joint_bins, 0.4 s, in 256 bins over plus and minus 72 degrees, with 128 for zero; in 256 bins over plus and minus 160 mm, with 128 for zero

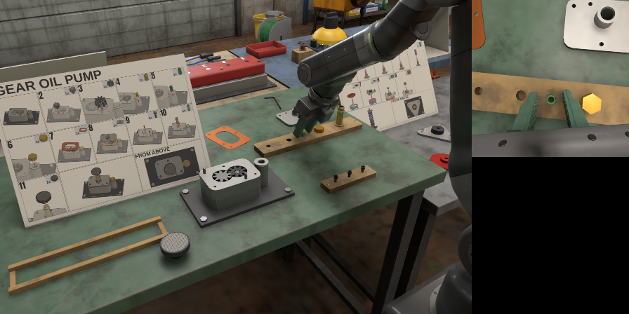R joints -4 33 90 3 34 -6, 620 -23 875, 40 5 -92, 13 -99 0, 34. Torso joints 352. Camera -122 593 1401, 74 -40 -54, -49 -87 -3

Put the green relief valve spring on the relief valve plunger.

128 128 128 128 128 128 18 128
